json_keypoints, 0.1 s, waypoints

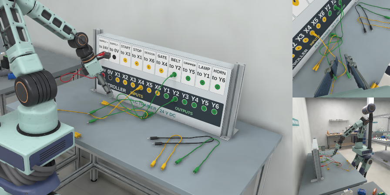R 472 24 151, 35 -34 -87, -70 -71 0, 28. Base. Camera -715 -863 796, 79 46 -41, 52 -85 6
{"arm": {"points": [430.1, 64.8, 256.2, 488.7, 41.1, 151.4, 455.1, 6.9, 151.3]}, "base": [0.0, 0.0, 0.000]}

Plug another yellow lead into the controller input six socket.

{"arm": {"points": [399.4, 83.0, 240.0, 450.7, 45.7, 135.4, 409.9, 20.3, 135.5]}, "base": [0.5, 0.1, 0.000]}
